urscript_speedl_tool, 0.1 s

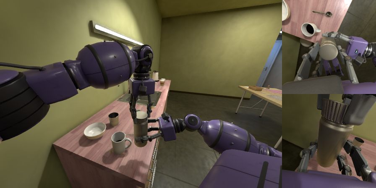R -6 349 369, -95 30 6, 6 -1 100, 66. L 1 240 369, 0 100 0, 96 0 27, 57. Camera 1422, 0 36 93, 100 0 0

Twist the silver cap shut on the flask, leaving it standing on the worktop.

speedl(in_tool([0.000, 0.000, 0.001, 0.00, 0.00, 0.00]), a=5) # right
rq_move(142) # right
speedl(in_tool([0.000, -0.001, 0.000, 0.02, 0.01, 0.77]), a=5) # left
rq_move(160) # left
